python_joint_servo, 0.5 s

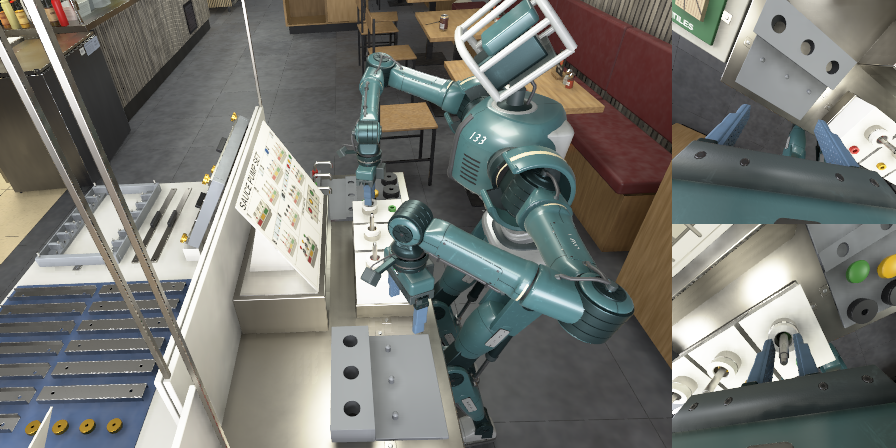R joints 106 30 -106 117 100 -77 101, 366 -78 178, -1 0 -100, -29 -96 0, 27. L joints 110 91 -94 121 -82 104 -129, 323 411 251, 0 1 -100, 35 -94 -1, 90. Torso joints 424. Base. Camera 418 992 913, 4 -79 -61, -100 0 -6
right.servo_j([1.852, 0.526, -1.849, 2.046, 1.738, -1.343, 1.765])
right.gripper.move(0.027)
left.servo_j([1.922, 1.592, -1.637, 2.105, -1.433, 1.822, -2.258])
left.gripper.move(0.090)
torso.move(0.424)
base.move(0.000, 0.000, 0.000)

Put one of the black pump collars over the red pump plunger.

right.servo_j([1.942, 0.557, -1.760, 2.044, 1.858, -1.446, 1.741])
right.gripper.move(0.067)
left.servo_j([1.922, 1.592, -1.637, 2.106, -1.434, 1.822, -2.257])
